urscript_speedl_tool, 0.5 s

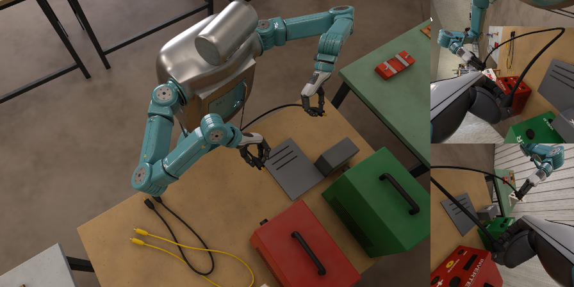R 125 969 378, 30 81 -51, 85 2 53, 18, tips 15 29 124, 21 61 126, 4 63 125. L 349 968 570, 39 76 -52, 83 -5 55, 18, tips 17 -32 124, 19 -66 124, 4 -63 126. Base. Camera 1334, -1 91 41, 100 1 0

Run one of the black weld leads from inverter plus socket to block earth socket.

speedl(in_tool([0.051, -0.019, 0.121, -0.01, 0.12, 0.01]), a=5) # right
rq_move(247) # right
set_thumb([0.000, 0.000, 0.000]) # right
set_index([0.000, 0.000, 0.000]) # right
set_middle([0.000, 0.000, 0.000]) # right
speedl(in_tool([0.085, 0.028, 0.099, 0.05, 0.17, 0.07]), a=5) # left
rq_move(247) # left
set_thumb([0.000, 0.000, 0.000]) # left
set_index([0.000, 0.000, 0.000]) # left
set_middle([0.000, 0.000, 0.000]) # left
set_base([0.000, 0.000, 0.000])
